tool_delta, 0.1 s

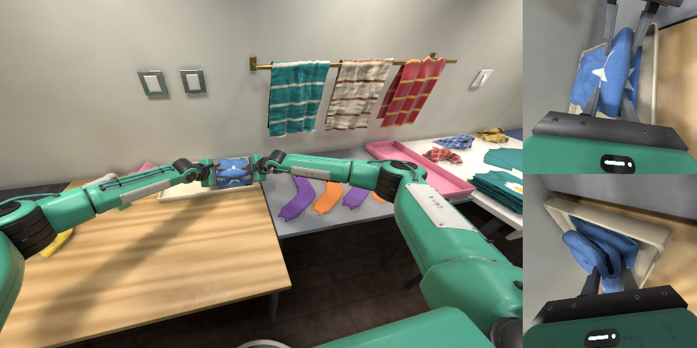R -81 502 633, -67 61 43, 14 67 -73, 36. L -172 500 621, 46 60 65, 15 67 -72, 36. Base. Head -12 38. Camera 1342, 0 62 78, 100 0 0

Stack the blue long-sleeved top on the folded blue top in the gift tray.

R500496499500500500500 L500496498 B500500500
